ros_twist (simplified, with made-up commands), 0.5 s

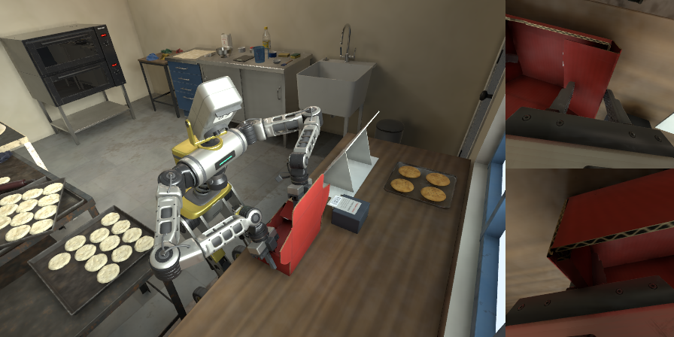R 434 -153 23, 41 1 -91, -3 100 0, 9. L 413 78 82, 19 -20 -96, 1 98 -20, 55. Base. Camera 798 -638 865, -53 62 -57, 79 60 -9

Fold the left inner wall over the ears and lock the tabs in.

right_twist: {linear: {x: 0.000, y: 0.000, z: 0.000}, angular: {x: 0.00, y: 0.00, z: 0.00}}
right_gripper: {position: 0.000}
left_twist: {linear: {x: 0.023, y: 0.014, z: -0.080}, angular: {x: 0.37, y: -0.37, z: 0.09}}
left_gripper: {position: 0.053}
cmd_vel: {linear: {x: 0.000, y: 0.000}, angular: {z: 0.000}}
